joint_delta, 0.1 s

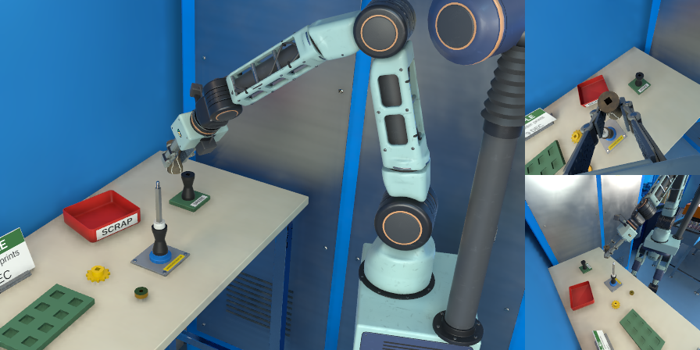R joints 9 8 -2 121 -57 26 -99, 535 -205 1096, 48 -47 -74, -71 -71 -1, 30. Torso joints 370. Base. Camera 132 1187 1865, 13 -86 -49, -99 -17 4

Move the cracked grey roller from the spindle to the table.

R491543454530367457651491 B500500500
